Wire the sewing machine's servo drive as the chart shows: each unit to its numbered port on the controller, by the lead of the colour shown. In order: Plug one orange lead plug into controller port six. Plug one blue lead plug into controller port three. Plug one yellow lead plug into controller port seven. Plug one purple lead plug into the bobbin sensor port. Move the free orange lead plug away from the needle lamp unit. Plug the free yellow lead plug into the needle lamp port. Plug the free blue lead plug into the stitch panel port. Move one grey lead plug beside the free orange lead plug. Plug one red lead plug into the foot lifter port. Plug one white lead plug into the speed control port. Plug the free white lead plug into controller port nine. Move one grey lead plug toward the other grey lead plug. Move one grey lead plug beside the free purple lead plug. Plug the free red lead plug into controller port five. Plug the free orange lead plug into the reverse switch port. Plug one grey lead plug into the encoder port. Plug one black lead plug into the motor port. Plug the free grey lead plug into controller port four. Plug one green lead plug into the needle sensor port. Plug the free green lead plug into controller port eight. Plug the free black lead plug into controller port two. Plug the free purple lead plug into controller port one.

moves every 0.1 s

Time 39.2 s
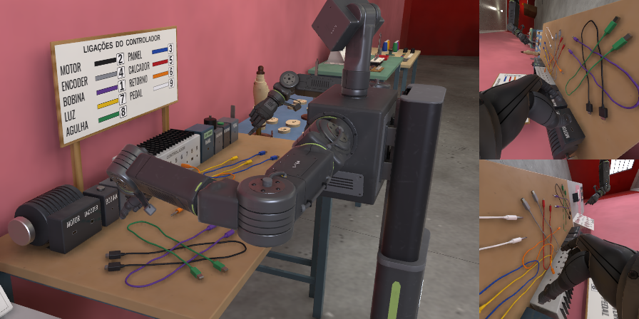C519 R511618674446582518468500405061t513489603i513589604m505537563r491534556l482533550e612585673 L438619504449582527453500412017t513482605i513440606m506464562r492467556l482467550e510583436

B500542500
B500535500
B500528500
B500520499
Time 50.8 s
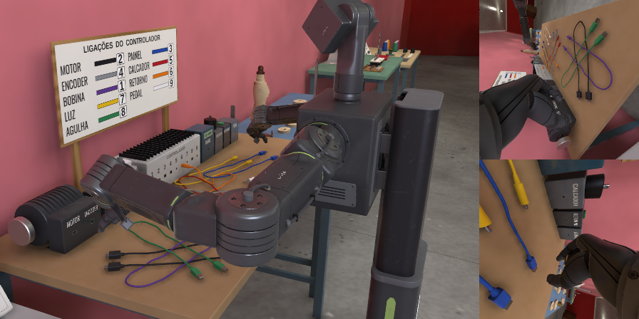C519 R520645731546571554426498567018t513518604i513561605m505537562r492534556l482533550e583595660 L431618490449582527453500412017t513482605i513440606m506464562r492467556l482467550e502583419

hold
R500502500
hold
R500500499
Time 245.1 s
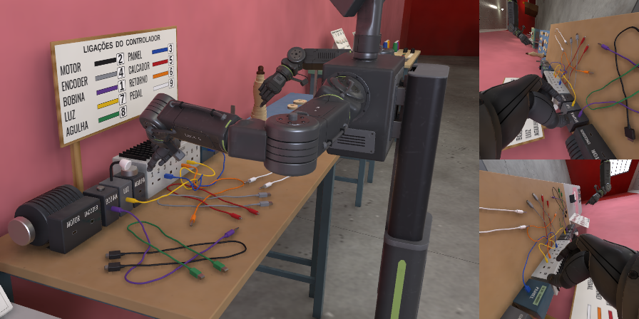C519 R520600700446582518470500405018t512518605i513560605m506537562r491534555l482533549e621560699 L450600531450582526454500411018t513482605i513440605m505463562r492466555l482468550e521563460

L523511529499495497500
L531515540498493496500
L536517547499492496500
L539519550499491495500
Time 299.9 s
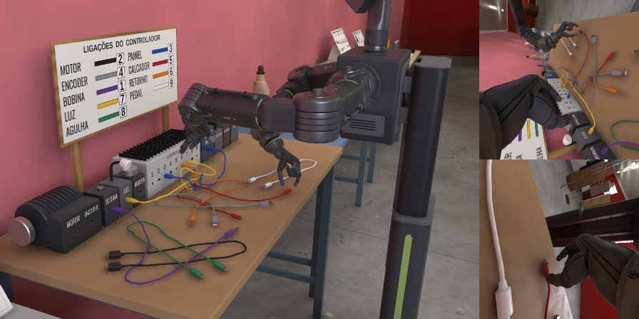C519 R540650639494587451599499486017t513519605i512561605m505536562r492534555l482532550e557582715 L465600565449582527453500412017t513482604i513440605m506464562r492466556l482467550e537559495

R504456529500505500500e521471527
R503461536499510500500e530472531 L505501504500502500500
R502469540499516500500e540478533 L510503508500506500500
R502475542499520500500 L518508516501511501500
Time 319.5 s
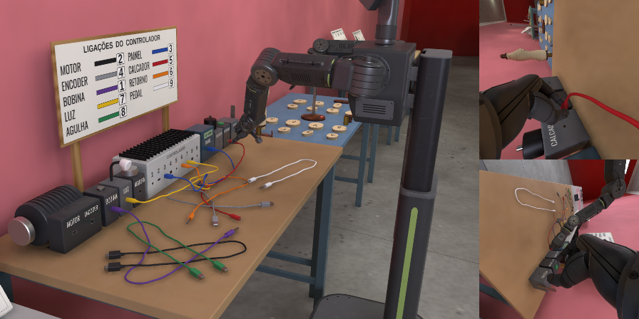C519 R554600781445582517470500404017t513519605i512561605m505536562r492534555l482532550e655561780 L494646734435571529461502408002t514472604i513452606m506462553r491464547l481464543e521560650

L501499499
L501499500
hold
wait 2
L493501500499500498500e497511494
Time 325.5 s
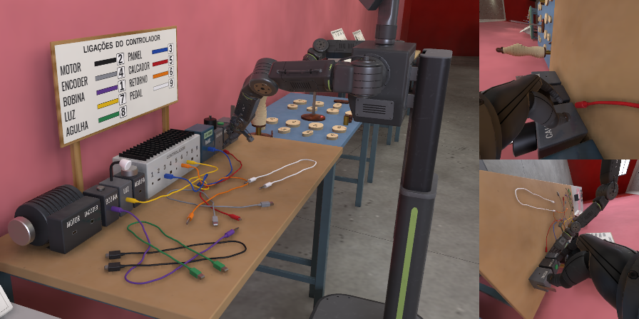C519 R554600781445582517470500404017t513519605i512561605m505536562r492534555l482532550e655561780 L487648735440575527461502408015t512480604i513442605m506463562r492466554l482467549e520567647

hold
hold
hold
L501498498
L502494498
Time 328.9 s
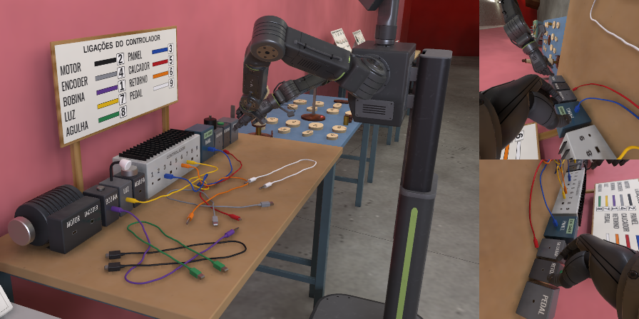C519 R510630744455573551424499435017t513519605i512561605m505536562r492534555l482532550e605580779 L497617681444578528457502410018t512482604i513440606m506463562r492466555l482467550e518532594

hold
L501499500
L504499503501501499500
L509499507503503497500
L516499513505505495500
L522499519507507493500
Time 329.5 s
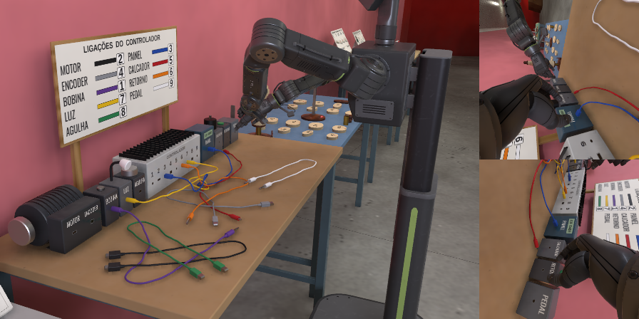C519 R510630744455573551424499435017t513519605i512561605m505536562r492534555l482532550e605580779 L500617683447578531455505411018t512482604i513440606m506463562r492466555l482467550e517534594

L526496524509508491500
L530493527511510490500
L532489528513510489500
L531484526515511488500
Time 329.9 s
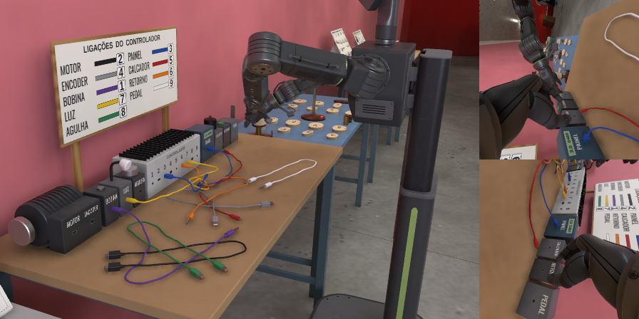C519 R510630744455573551424499435017t513519605i512561605m505536562r492534555l482532550e605580779 L509616693459579545448520417018t512482604i513440606m506463562r492466555l482467550e514543592

L527479523517510487500
L521475518518509488500
L512472511519508489500
L503471502519506491500
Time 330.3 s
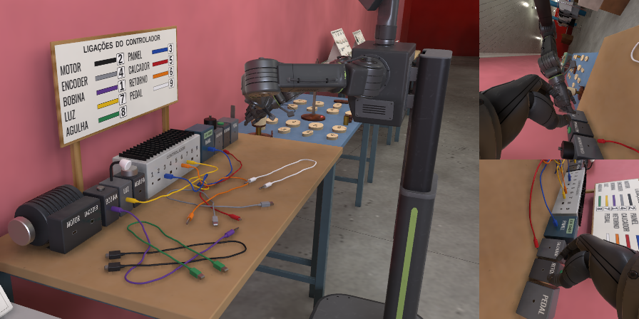C519 R510630744455573551424499435017t513519605i512561605m505536562r492534555l482532550e605580779 L517609700473575560444539427018t512482604i513440606m506463562r492466555l482467550e514560587

L492472491518503493500e516558472
L482475479516500495500e522555468
L473480468514497497500e528552465
L466486456510495500500e533546462
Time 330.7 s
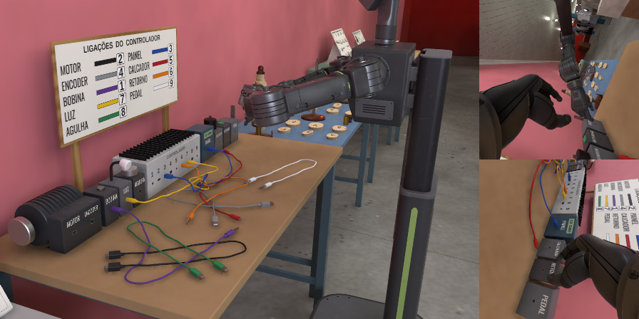C519 R510630744455573551424499435017t513519605i512561605m505536562r492534555l482532550e605580779 L515600698481564575445556438018t512482604i513440606m506463562r492466555l482467550e520577577

L461493446506493502500e536538462
L459500437502492504500e538530462
L460506429498491505500e539521462
L463509423494491506500e539511462
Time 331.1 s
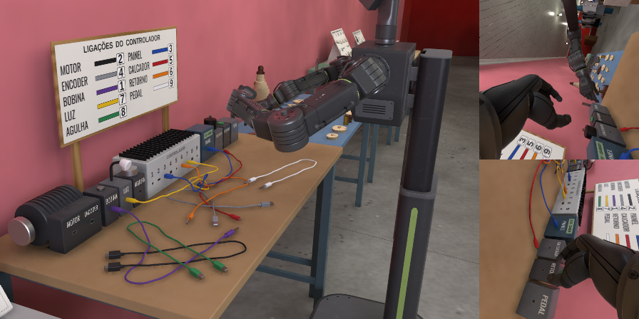C519 R510630744455573551424499435017t513519605i512561605m505536562r492534555l482532550e605579779 L500598677473559576449559437018t512482604i513440606m506463562r492466555l482467550e532587564

L467511420489491507500e538504464
L472511419486491508500e536497467
L477510420483492508500e533491470
L482507424481493507500e529486473
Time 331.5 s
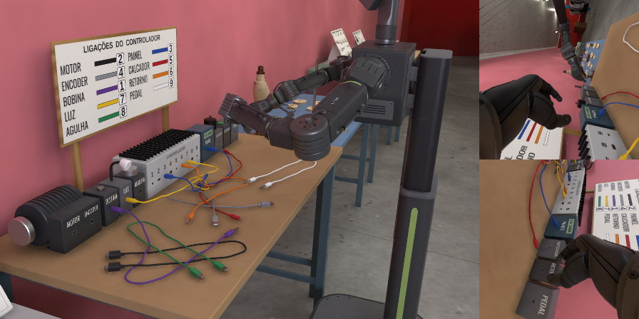C519 R510630743455573551424499435017t513519605i512561605m505536562r492534555l482532550e605579779 L490601651461565565452546425018t512482604i513440606m506463562r492466555l482467550e545587553

L486504428480495506500e524482477
L490501435479496505500e519480481
L493498442480497505500e515478484
L495496449481498504500e512479487
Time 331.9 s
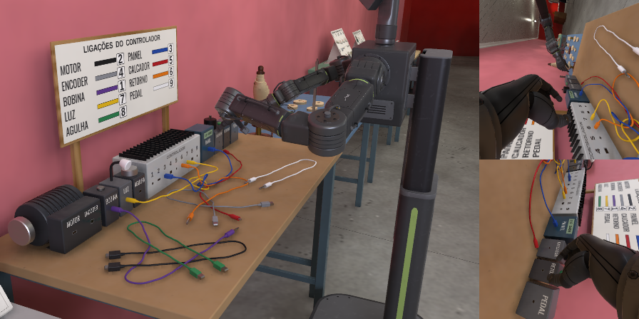C519 R510630743455573551424499435017t513519605i512561605m505536562r492534555l482532550e605579779 L485603628453575548453525415018t512482604i513440606m506463562r492466555l482467550e552581545

L496494457482498504500e508479490
L498493464484499503500e506481492
L499493471486499502500e504483494
L500494478489500502500e502485496
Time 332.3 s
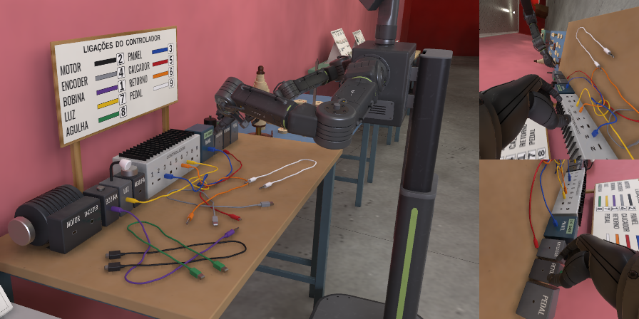C519 R510630743455573551424499435017t513519605i512561605m505536562r492534555l482532550e605580779 L484601615450580533454508411018t512482604i513440606m506463562r492466555l482467550e555576543

L500495484492500501500e501487497
L501496490494500501500
hold
hold
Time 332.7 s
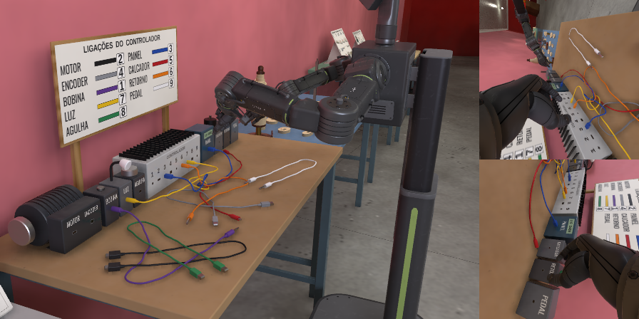C519 R510630743455573551424499435017t513519605i512561605m505536562r492534555l482532550e605579779 L484600610449582527454500411018t512482604i513440606m506463562r492466555l482467550e556573542

hold
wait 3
L502499501
L503499501
hold
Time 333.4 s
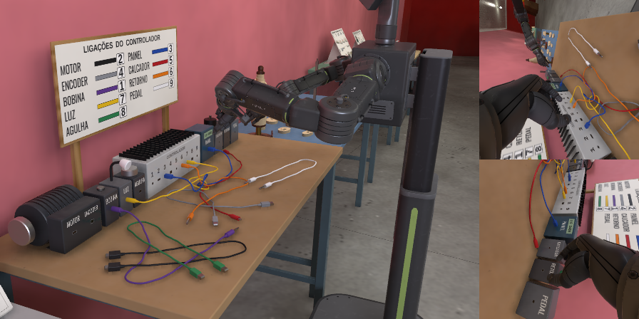C519 R510630743455573551424499435017t513519605i512561605m505536562r492534555l482532550e605579779 L484600610449582526454500411018t512482604i513440606m506463562r492466555l482467550e556573542

hold
hold
R495503494501502501500
R487508488501505501500
R476517480502508502500
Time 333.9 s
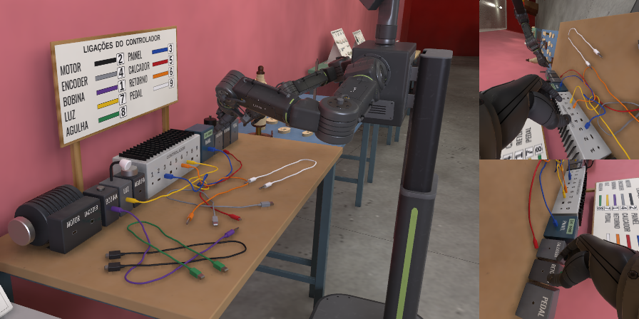C519 R508631742456573552423499436017t513519605i512561605m505536562r492534555l482532550e603581778 L484600610449582526454500411018t512482604i513440606m506463562r492466555l482467550e556573542

R467524474502510502500
R461530474502509502500
R460532477501507502500
R467528483e467519469
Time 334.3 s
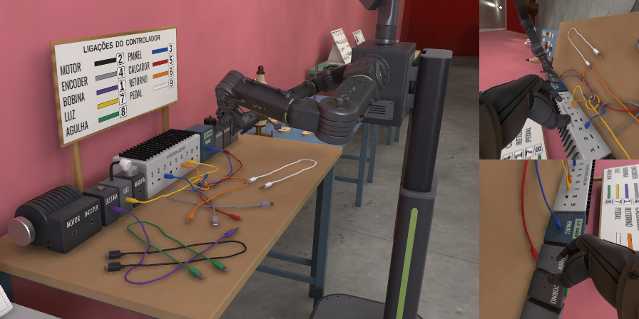C519 R496640734460571558417499445017t513519605i512561605m505536562r492534555l482532550e589590768 L484600610449582526454500411018t512482604i513440606m506463562r492466555l482467550e556573542

R477521488501502501500
R487513493
R493507497500501501500
R497503499
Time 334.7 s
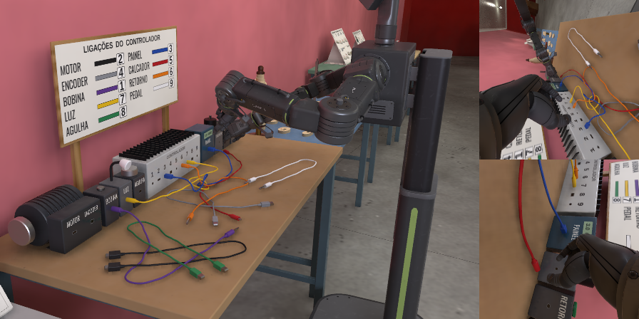C519 R490646731461570559416499446017t513519605i512561605m505536562r492534555l482532550e583594762 L484600610449582526454500411018t512482604i513440606m506463562r492466555l482467550e556573542

hold
R500500500500500500500
hold
hold
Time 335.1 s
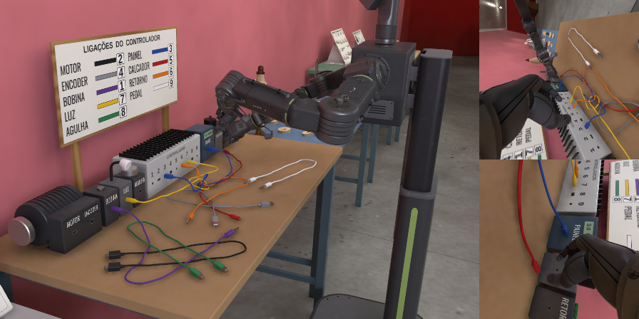C519 R489647731461570559416498447017t513519605i512561605m505536562r492534555l482532550e583594761 L484600610449582526454500411018t512482604i513440606m506463562r492466555l482467550e556573542

hold
hold
hold
R502499501
hold
hold
R502499501
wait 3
R500506502
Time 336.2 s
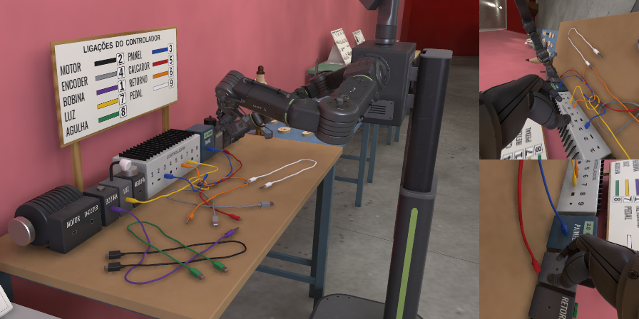C519 R489646731461570559416498446017t513519605i512561605m505536562r492534555l482532550e583594762 L484600610449582526454500411018t512482604i513440606m506463562r492466555l482467550e556573542

R499513504500499500500
R498520506500498500500
R497523507
R498523507499498500500
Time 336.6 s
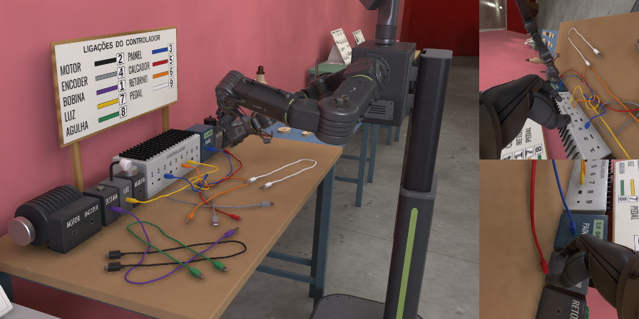C519 R488653733460571559416499445017t513519605i512561605m505536562r492534555l482532550e583596760 L484600610449582526454500411018t512482604i513440606m506463562r492466555l482467550e556573542

R498521506499498500500
R499514504
R500508502
hold
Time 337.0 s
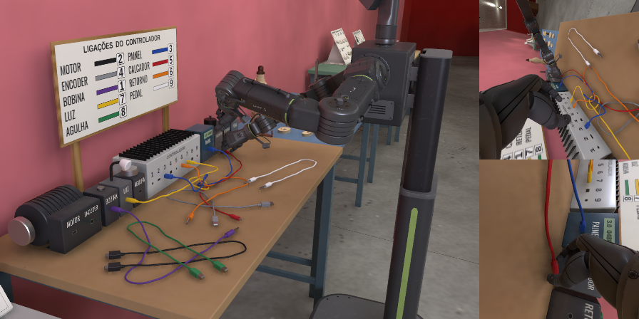C519 R487658734460571558417498444017t512519605i512561605m505536562r492534555l482532550e584598759 L484600610449582526454500411018t512482604i513440606m506463562r492466555l482467550e556573542

hold
R501500501
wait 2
Rt501505500i500495500
hold
Rt501506500i500495500
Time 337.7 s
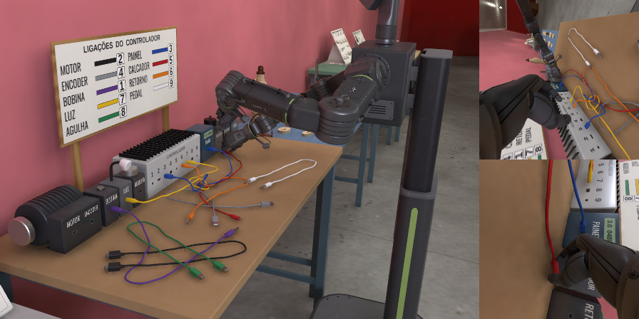C519 R487658734460571558417498444013t512521605i512558605m505536562r492534555l482532550e584598759 L484600610449582526454500411018t512482604i513440606m506463562r492466555l482467550e556573542

Rt501505500i500495500
Rt501505500i500495500
Rt501505500i501495500
Rt501506500i501494500
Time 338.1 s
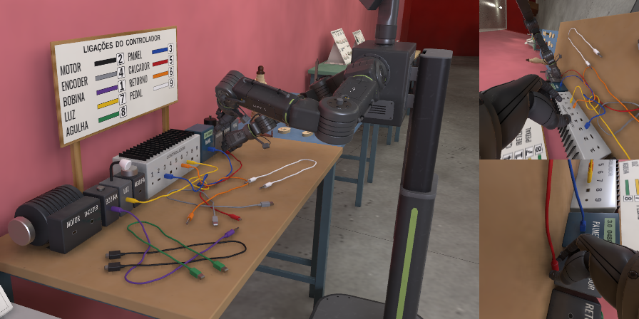C519 R487658734460571558417498444006t512526605i513553606m505536562r492534555l482532550e584598759 L484600610449582526454500411018t512482604i513440606m506463562r492466555l482467550e556573542

Rt501506500i501494500
Ri501493500
Rt501506498i501493498
Rt502512496i502488495m500500498r500500498l500501498
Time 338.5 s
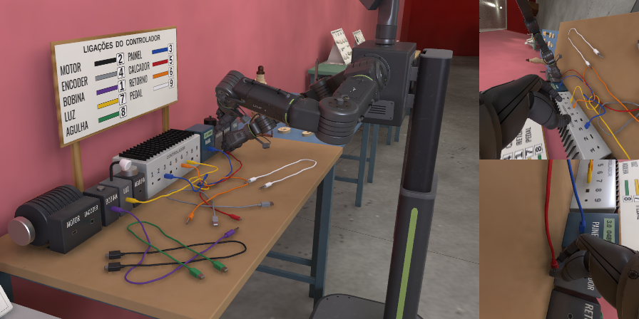C519 R487658734459571558417498444002t512529605i513550607m505536562r492534555l482532550e584598759 L484600610449582526454500411018t512482604i513440606m506463562r492466555l482467550e556573542

Rt502516493i503484492m500500497l501500498
Ri503484493r500500498l501500498
Rt502517494i503483494m500500497r500500498l501500498
Rm500500497r500500498
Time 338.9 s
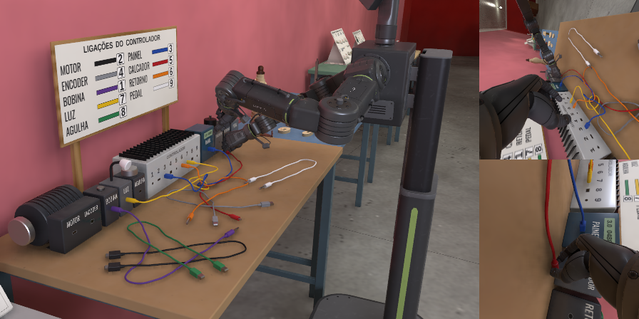C519 R487658734459571558417498444001t512530604i513550605m505536559r492534553l483533547e584598759 L484600610449582526454500411018t512482604i513440606m506463562r492466555l482467550e556573542

Rr500500498l500500498
Rm500500497r500500498l500500498
R501497501
R502492500m500500497r500500498l500501498
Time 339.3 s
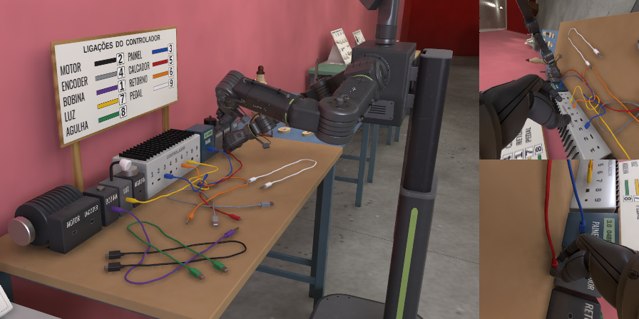C519 R487657734459571558417498444001t512530605i513549606m506536555r492534550l482533545e584598759 L484600610449582526454500411018t512482604i513440606m506463562r492466555l482467550e556573542

R508480498t502514495i503485494r500500498
R514470495t501510497i501490496m500501498e505485515
R519467493t501508498i500491497r500501499l500501499
R519470493t501510497i500490497m500501500
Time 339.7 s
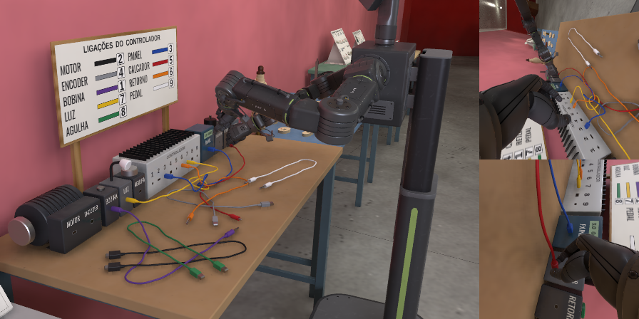C519 R490650733459571558417498444002t512529605i513550606m506537553r492534548l482534544e585595763 L484600610449582526454500411018t512482604i513440606m506463562r492466555l482467550e556573542

R514480495500500500500t502512496i502488496
Rt502514495i502487495r499501499
Rt502515495i502485495m500500499l500501500
Rt502510497i502490497
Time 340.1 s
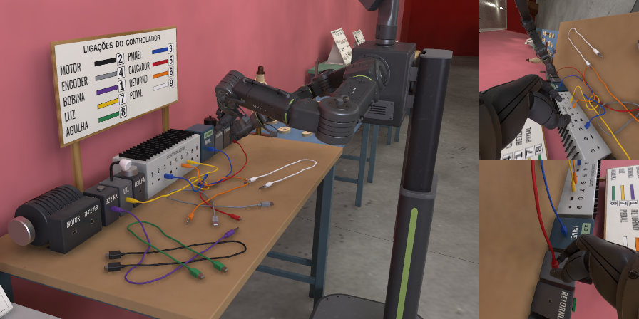C519 R494645732459571558417498444002t512529605i513550606m506538553r491536547l482535543e587593765 L484600610449582526454500411018t512482604i513440606m506463562r492466555l482467550e556573542

Rt501509497i501491497m499500500
Rt501509498m500500501r500500501l500499501
R502499500500498500500t502511497i502489496
R502499500500495500500t502512496i502488496r500501500
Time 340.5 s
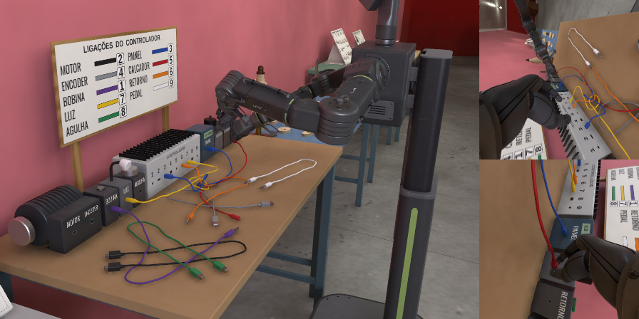C519 R494645731459571557418498443002t512529605i513549606m506538554r491536548l481534544e587593765 L484600610449582526454500411018t512482604i513440606m506463562r492466555l482467550e556573542

R503498500500490500500t502513496m500500499l500501499
R504498499500485500500
R504498499500481501500
R504498499500479501500
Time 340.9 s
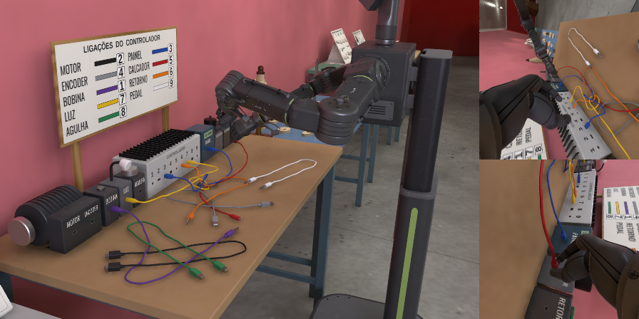C519 R494645731451571551427498432002t512529605i513550606m506538553r491537548l481535543e589590768 L484600610449582526454500411018t512482604i513440606m506463562r492466555l482467550e556573542

R504498499500478500500t501514495i502486495r500500499
R504499498500478500500t502517494i503483493
R503499499499478500500t502519493i503481492
R501500500499479500500t502521492i504479491
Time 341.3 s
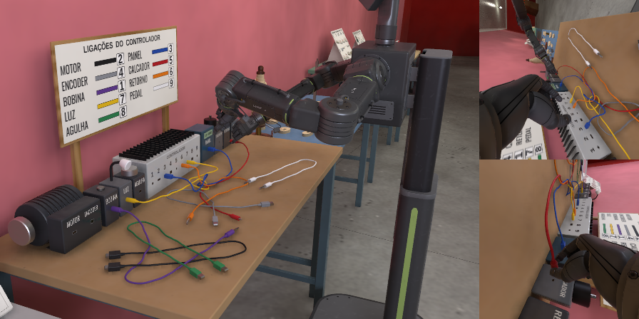C519 R495645729439570536448498414000t512531605i520548606m505538553r491537547l481535543e590585771 L484600610449582526454500411018t512482604i513440606m506463562r492466555l482467550e556573542

R499501502500483500500t503522490i502477489
R497503503500488500500t506522490i496477488
R496504503500493500500t510522491i502477489
R497503502t510517494i502484493
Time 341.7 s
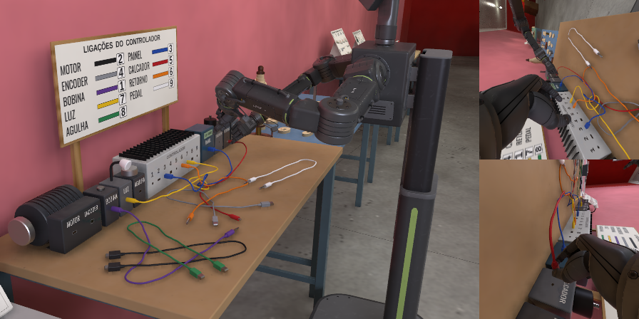C519 R493646730434570527460498408000t509530604i514549606m505538553r491537547l481535543e588579771 L484600610449582526454500411018t512482604i513440606m506463562r492466555l482467550e556573542

Rt509511497i501489496
Rt506512496
R501500501t502512496
Rt499512496
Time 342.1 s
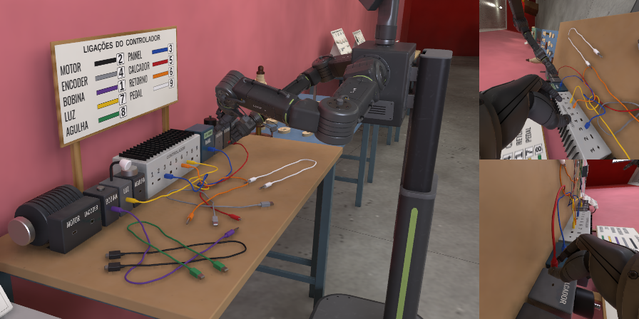C519 R493646730434570527461498408002t516529605i514549606m505538553r491537547l481535543e587578771 L484600610449582526454500411018t512482604i513440606m506463562r492466555l482467550e556574542

R501500501500499500500
hold
R501499500
hold
hold
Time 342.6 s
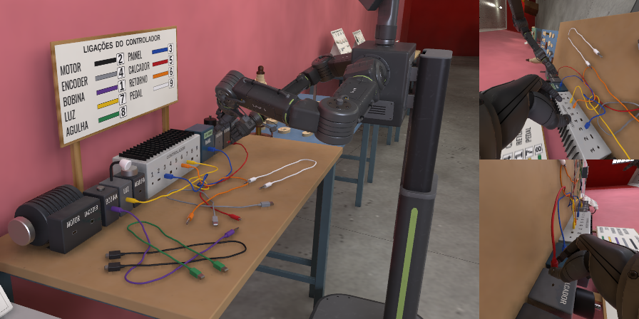C519 R493646730434571526462498408002t515529605i514550606m505538553r491537547l481535543e586578771 L484600610449582526454500411018t512482604i513440606m506463562r492466555l482467550e556574542

hold
R496501505501498502500
R491503510501496504500t499512496
R487505514502494505500
R486505514502494505500
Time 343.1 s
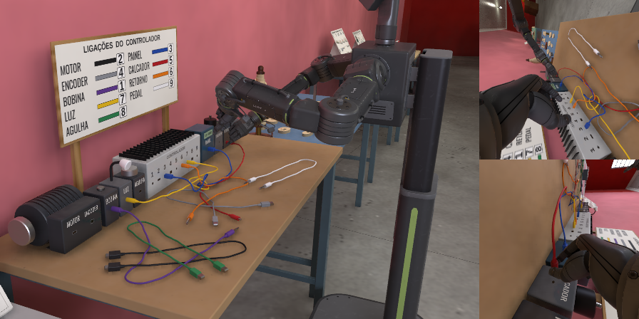C519 R490647732431568524465498406002t514529605i514550606m505538553r491537547l481535543e585578770 L484600610449582526454500411018t512482604i513440606m506463562r492466555l482467550e556574542

R490503511501496504500
R495501507
hold
R500499501501499501500
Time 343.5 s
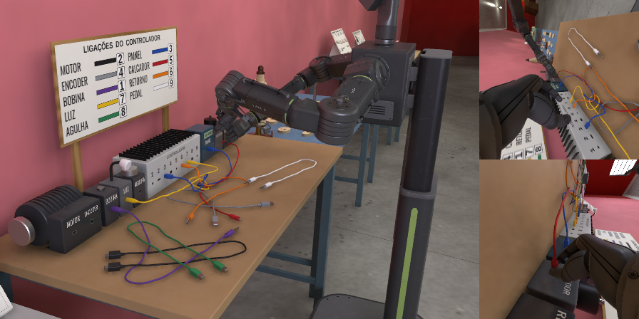C519 R487648735428566522469498405002t514529605i514550606m505538553r491537547l481535543e583578769 L484600610449582526454500411018t512482604i513440606m506463562r492466555l482467550e556574542

hold
hold
Rt499511496
hold
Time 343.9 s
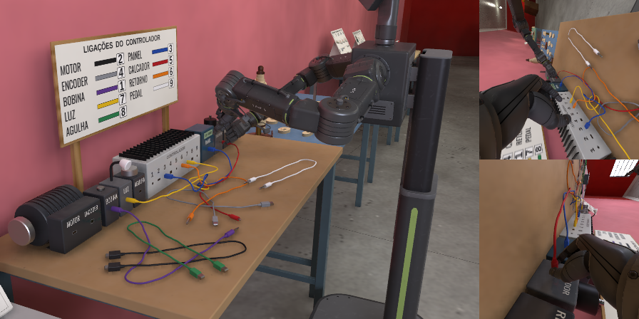C519 R487648735428565522469499405002t514529605i514550606m505538553r491537547l481535543e583578769 L484600610449582526454500411018t512482604i513440606m506463562r492466555l482467550e556574542

hold
hold
hold
hold
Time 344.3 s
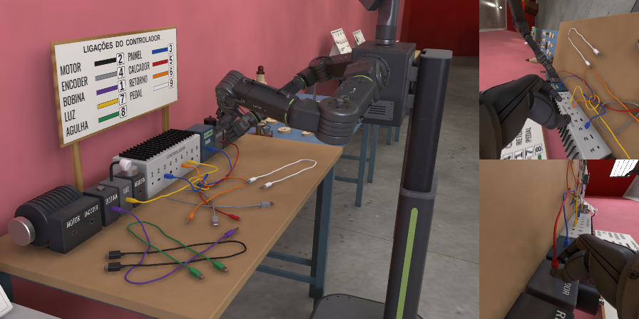C519 R487648735428565522469499405002t513529604i514550606m505538553r491537547l481535543e583578769 L484600610449582526454500411018t512482604i513440606m506463562r492466555l482467550e556574542

hold
hold
R501501500
R501502500
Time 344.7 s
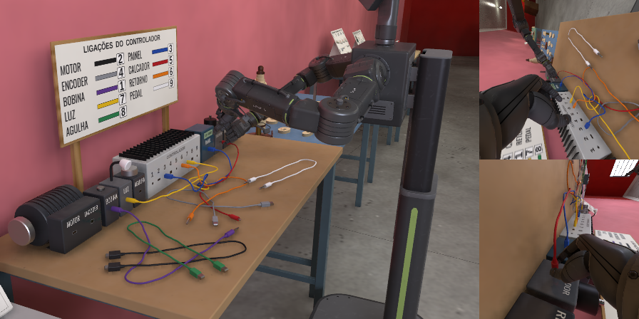C519 R487648735428565522469499405002t513529604i514550606m505538553r491537547l481535543e583578769 L484600610449582526454500411018t512482604i513440606m506463562r492466555l482467550e556574542

R500502500
R498500501
R497499502
R497499503
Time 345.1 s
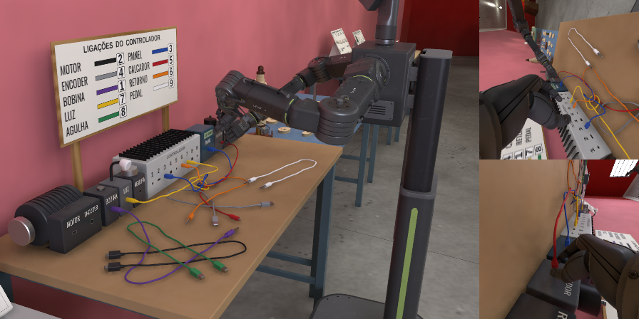C519 R486648735428565522469499405002t512529604i514550606m505538553r491537547l481535543e582578768 L484600610449582526454500411018t512482604i513440606m506463562r492466555l482467550e556574542

hold
hold
hold
hold
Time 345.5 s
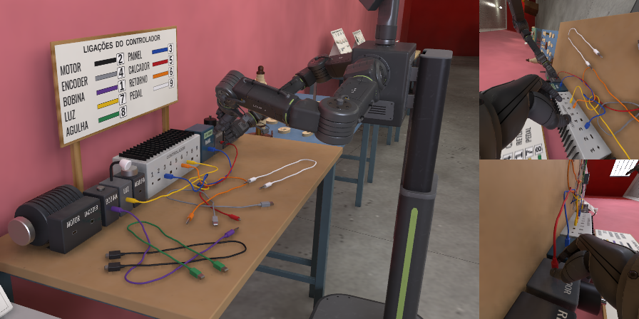C519 R485648735428565522469499405002t512529604i514550606m505538553r491537547l481535543e582578768 L484600610449582526454500411018t512482604i513440606m506463562r492466555l482467550e556573542

R497500502t501512497i502486495
R494499503t501515495i503483493
R492499504t501518494i503481492
R492499505t500520492i502479490
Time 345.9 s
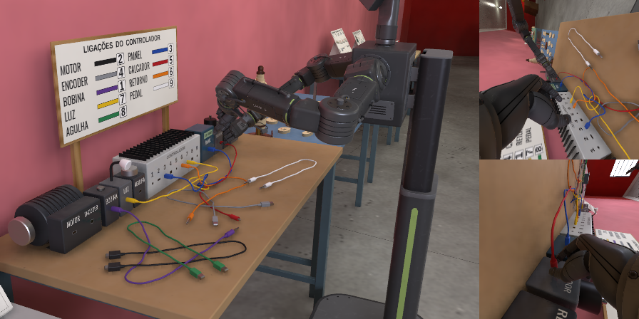C519 R484648736427565522470499405001t514530605i516549606m505538553r491537547l481535543e581578767 L484600610449582526454500411018t512482604i513440606m506463562r492466555l482467550e556573542

R493500504t500522491i502477489
R494500504t499524489i503475487
Rt500525489i504473487
hold
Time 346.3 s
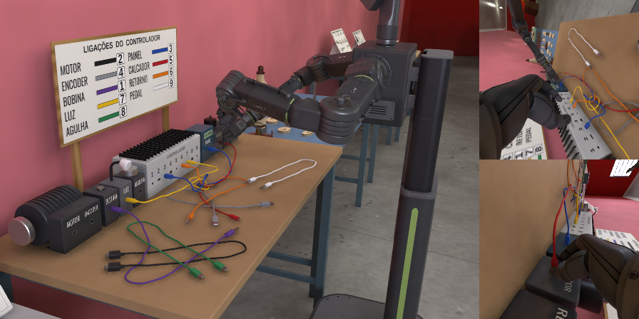C519 R483648736428565522470499405001t515530605i513549606m505537553r491537547l481535543e579577766 L484600610449582526454500411018t512482604i513440606m506463562r492466555l482467550e556573542

Rt499525489
hold
R496500503
R495500504
R494500504
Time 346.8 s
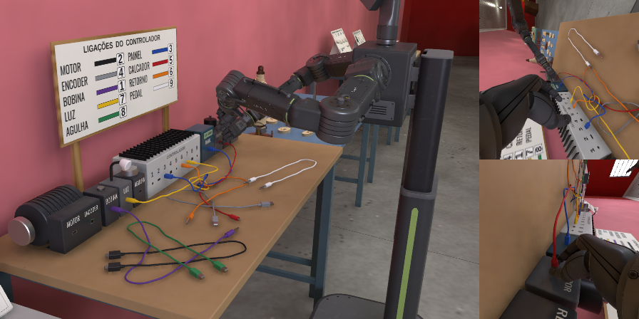C519 R483648736428565522470499405001t515530605i513549606m505537553r491537547l481535543e579577766 L484600610449582526454500411018t512482604i513440606m506463562r492466555l482467550e556573542

hold
R495500504
hold
hold
